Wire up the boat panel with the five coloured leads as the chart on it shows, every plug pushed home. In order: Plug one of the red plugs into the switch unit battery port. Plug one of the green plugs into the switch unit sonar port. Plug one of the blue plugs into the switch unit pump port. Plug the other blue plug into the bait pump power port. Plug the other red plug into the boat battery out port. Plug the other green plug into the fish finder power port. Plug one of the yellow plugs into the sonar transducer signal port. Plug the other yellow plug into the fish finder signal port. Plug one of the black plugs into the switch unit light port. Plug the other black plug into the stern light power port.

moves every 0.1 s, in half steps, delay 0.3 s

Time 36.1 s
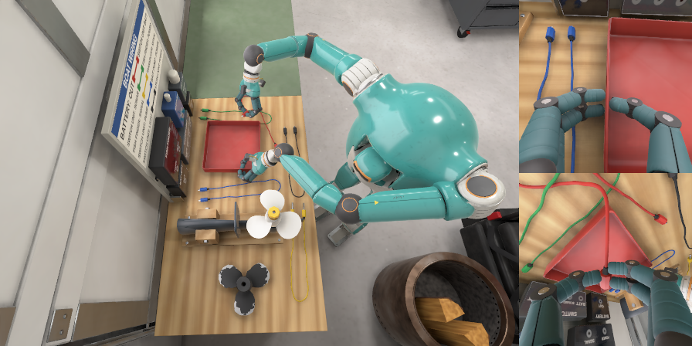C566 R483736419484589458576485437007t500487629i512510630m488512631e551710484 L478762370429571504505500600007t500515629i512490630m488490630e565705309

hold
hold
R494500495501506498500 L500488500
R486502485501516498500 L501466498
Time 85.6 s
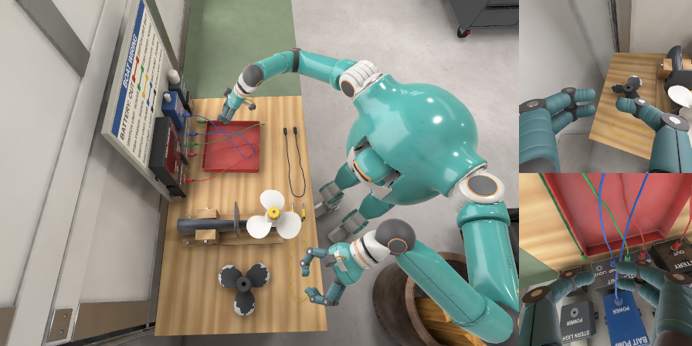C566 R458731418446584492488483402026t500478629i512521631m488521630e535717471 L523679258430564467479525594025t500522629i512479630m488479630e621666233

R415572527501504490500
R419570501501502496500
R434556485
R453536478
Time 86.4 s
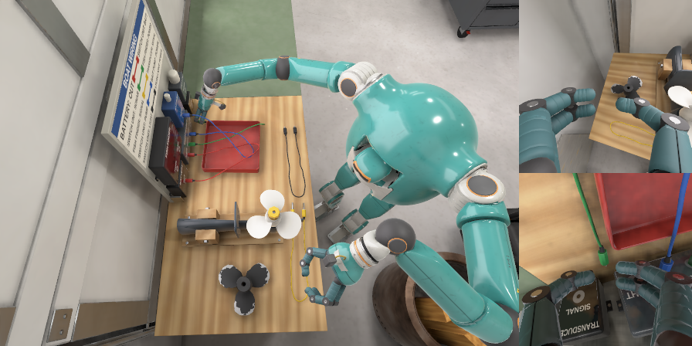C566 R431755431462592494481486403026t500478629i512521631m488521630e523716460 L523679257431564467478525594025t500522629i512479630m488479630e621666233

R500514497500512500500
R500528497500522500500
R500534497500516500500
R501536498500508500500
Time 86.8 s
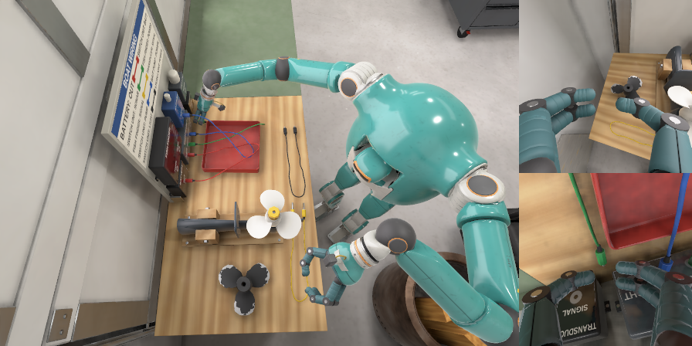C566 R431756431461592495480486403026t500478629i512521631m488521630e523717459 L523679258430564467478525594025t500522629i512479630m488479630e621666233

R501534498
R500526500
R500514500
hold
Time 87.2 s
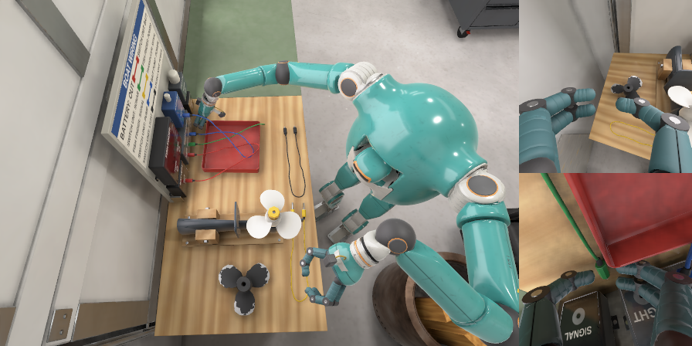C566 R431763431461592499470486406026t500478629i512521631m488521630e523720457 L523679258430564467478525594025t500522629i512479630m488479630e621666233

hold
Rt500503501i500496500m500496500
Rt500504501i500495500m500495500
Ri500495500
Rt500503500i500495500m500495500
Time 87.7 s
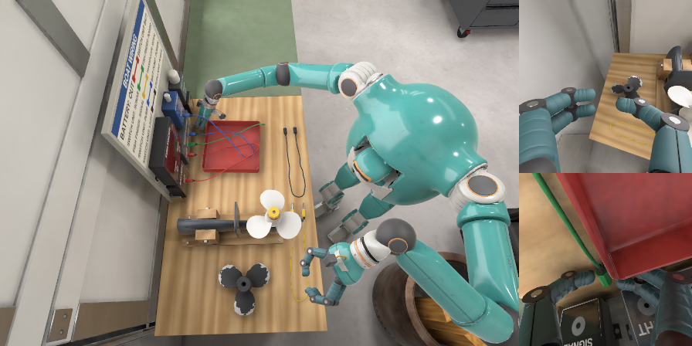C566 R431765431461592499470486406026t500478629i512521631m488521630e523721457 L524679258430564467478525594025t500522629i512479630m488479630e621666233

Rt500503500i500495500m500495500
Ri500495500m500495500
Rt500503500i500495500m500500501
Rt500498500m500501500
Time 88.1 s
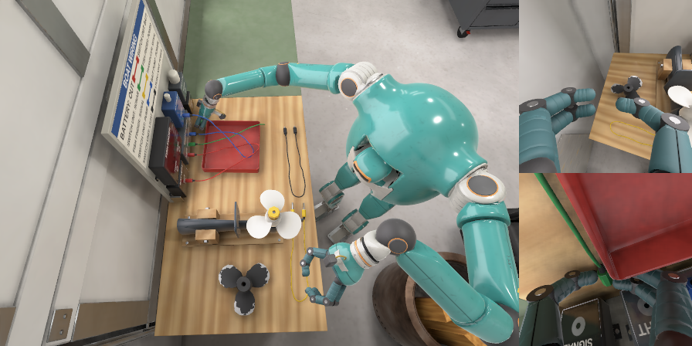C566 R431765431461592499470486406017t500482629i512516630m488516630e523721457 L524679257430564467478525594025t500522629i512479630m488479630e621666233

Rt500503498i500498499m500496498
Rt500512493i500491495m500489494
Rt500520487i500485491m500483490
Rt500520487i500485491m500483490
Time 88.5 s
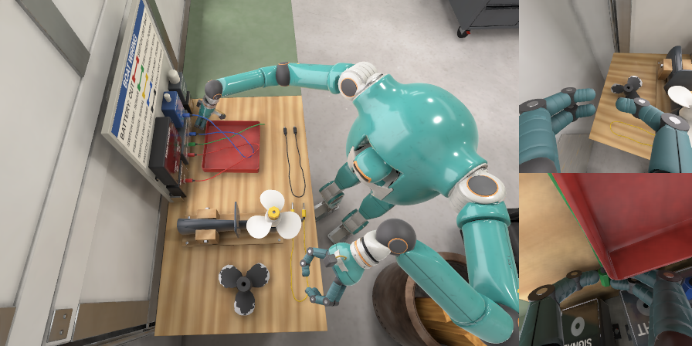C566 R431765430461592499470486406012t500484630i512512630m488514631e523721457 L524679257430564467478525594025t500522629i512479630m488479630e621666233

R500500500t500519486m500482489
R500488500t500520485i500484490m500481488
R500474500
R500458500t500517487i500486491m500483490
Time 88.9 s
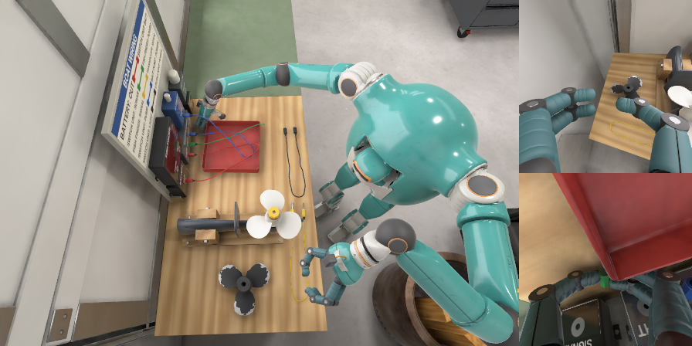C566 R431766430461592499470486406009t500486629i512511629m488512630e523721457 L523679257430564467478525594025t500522629i512479630m488479630e621666233

R500454500t500514490i500488493m500486492
R499460502
R500470500
R500484500
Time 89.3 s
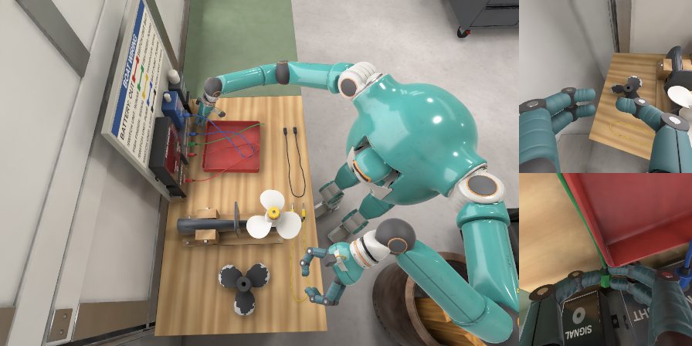C566 R431761430461592499470486406008t500486629i512511630m488513630e523719458 L523679258430564467478525594025t500522629i512479630m488479630e621666233

R500494500
hold
hold
R515484507e512502510
